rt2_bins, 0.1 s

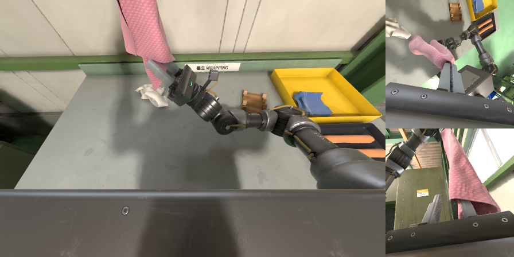R 435 95 331, 14 70 70, 98 -19 0, 36. L 458 136 582, -3 -48 -88, -59 -70 40, 2. Base. Head 0 58. Camera 119 0 514, 53 0 -85, 0 -100 0

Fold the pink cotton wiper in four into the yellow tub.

0 127 129 129 128 128 128 172 128 128 128 128 128 128 255 128 128 128 128 128
